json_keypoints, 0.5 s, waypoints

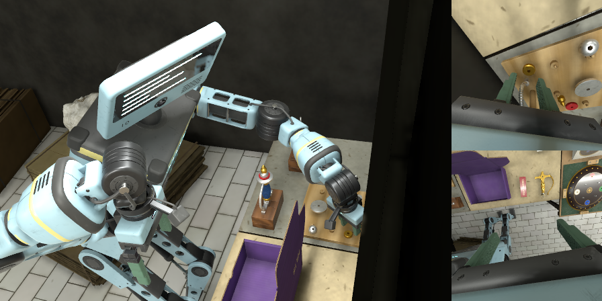R 289 -422 489, 0 0 -100, 0 -100 0, 110. L 637 42 51, 13 16 -98, -76 65 1, 39. Base. Camera 634 -895 1187, -26 71 -65, 96 23 -13
{"right": {"points": [288.3, -421.7, 609.1, 288.5, -356.6, 489.1, 288.5, -486.6, 489.1]}, "left": {"points": [621.3, 22.7, 168.0, 614.6, 61.2, 50.8, 659.4, 23.4, 50.5]}, "base": [0.0, 0.0, 0.000]}

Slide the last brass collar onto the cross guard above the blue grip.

{"right": {"points": [288.4, -421.8, 609.2, 288.5, -356.7, 489.2, 288.6, -486.7, 489.1]}, "left": {"points": [619.1, 23.3, 144.6, 612.5, 61.7, 27.4, 657.4, 23.9, 27.2]}, "base": [0.0, 0.1, 0.000]}
